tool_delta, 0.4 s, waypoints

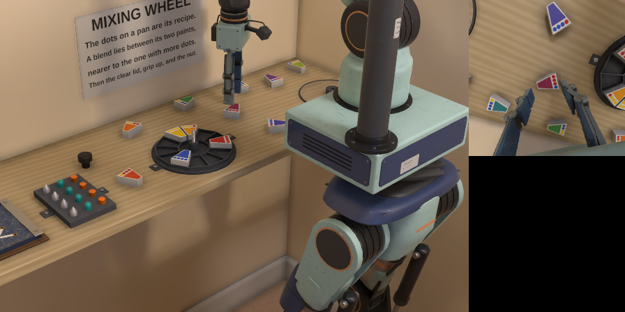R 0 796 1674, -1 100 0, -25 0 -97, 56. Base. Camera 861, 0 51 86, 100 -1 0

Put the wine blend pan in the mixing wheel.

R501496505501500502500 B500500500
